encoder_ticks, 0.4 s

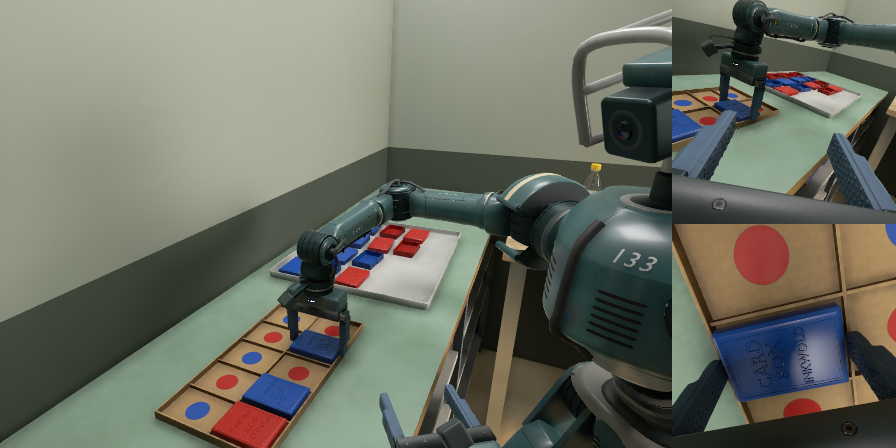R joints 83 53 -89 98 -95 86 -9, 475 -266 28, 0 0 -100, 81 -58 0, 103. L joints 97 55 -127 115 32 40 40, 382 46 142, 0 -100 0, -100 0 0, 80. Torso joints 368. Base. Camera 566 461 549, -16 -93 -34, -98 17 0
2994,2653,1033,3168,969,3025,1945,103,3150,2669,607,3354,2415,2508,2503,80,368,0,0,2048

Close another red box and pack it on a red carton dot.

3026,2692,1056,3197,997,3067,1971,103,3151,2669,607,3355,2415,2507,2503,80,368,0,0,2048
